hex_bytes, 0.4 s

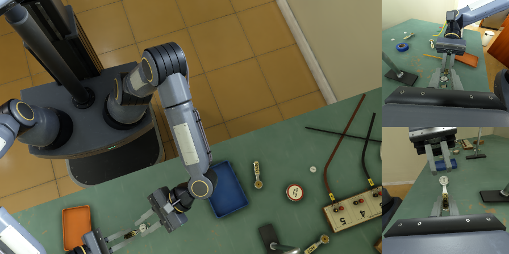R -178 1049 -13, 80 42 42, 43 6 -90, 14. L -131 990 9, -73 48 -48, -55 0 83, 23. Base. Camera 1109, 0 96 29, 100 0 0

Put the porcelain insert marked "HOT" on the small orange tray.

8108007FF8028347FDFFF7FA7FD80D7E480080BC9D800800800
